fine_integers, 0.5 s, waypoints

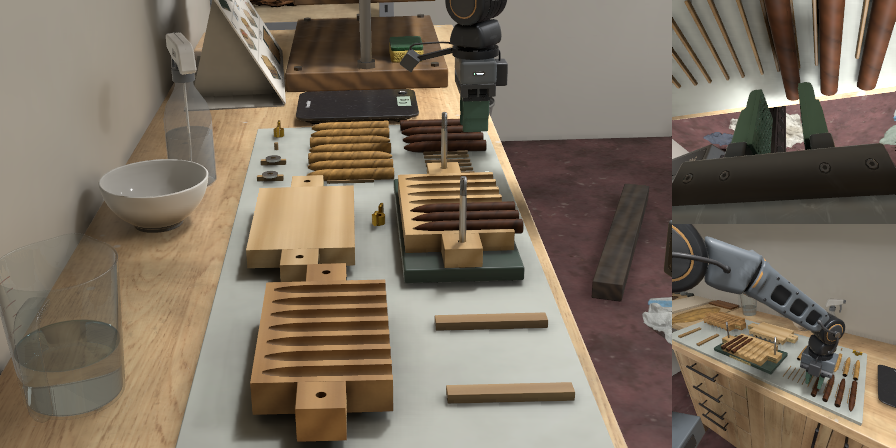R 317 -421 69, 0 1 -100, -33 -95 -1, 28. Base. Camera 987 962 557, -28 -88 -40, -95 32 -3
31690,-42112,6878,-30920,5195,-13,2789,0,0,0

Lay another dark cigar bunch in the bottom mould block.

31425,-42871,6069,-30991,5207,-1,2789,1,0,3
